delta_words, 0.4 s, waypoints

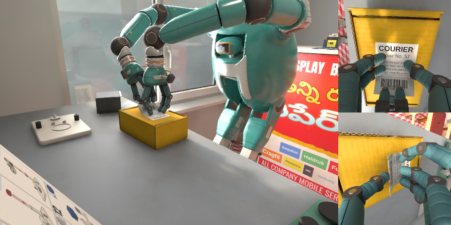R -79 225 786, 45 78 -44, 55 -63 -56, 16, tips 0 -17 146, 12 16 146, -12 16 147. L -45 244 746, 0 100 -1, -76 0 -65, 30, tips 0 24 145, 12 -23 147, -12 -23 146. Base. Camera 344, 0 32 95, 100 0 0

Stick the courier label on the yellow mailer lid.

R down 2 tipaway 0 close 1t500500500i500501500m500499500 L left 2 down 10 away 2 tipaway 0 close 1t500500500i500500500m500500500 B500500500
